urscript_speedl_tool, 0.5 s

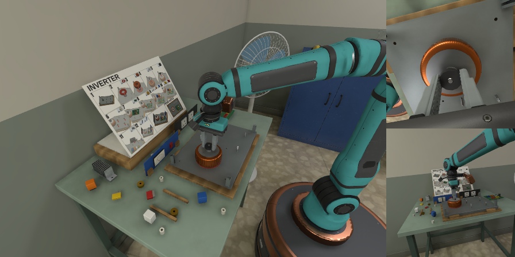R 54 462 543, 0 100 0, -88 0 47, 29. Base. Camera 1385, -1 58 82, 100 1 0

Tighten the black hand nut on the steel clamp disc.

speedl(in_tool([0.000, 0.000, 0.000, 0.00, 0.00, 0.00]), a=5)
rq_move(153)
set_base([0.000, 0.000, 0.000])
